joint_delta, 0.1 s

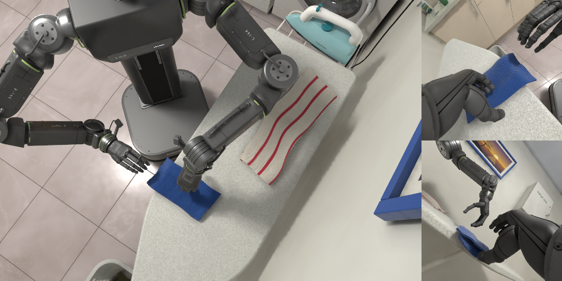R joints 62 60 -123 123 -85 -61 135, 412 -106 913, 70 52 -49, 39 30 87, 52, tips 13 7 104, 18 71 105, 3 72 105, -10 72 102, -23 74 92. L joints 82 28 -90 97 79 -68 22, 492 25 936, -26 19 -95, -62 72 31, 46, tips 13 -10 104, 18 -69 105, 4 -69 105, -10 -69 102, -23 -71 92. Torso joints 733. Camera 693 37 2003, -25 8 -96, 31 95 -1

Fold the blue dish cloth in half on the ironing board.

R420462524431407418543501t500500500i500500500m500500500r500500500l500500500 L495500497500495505501501t500500500i500500500m499499500r500500500l500500500 T502
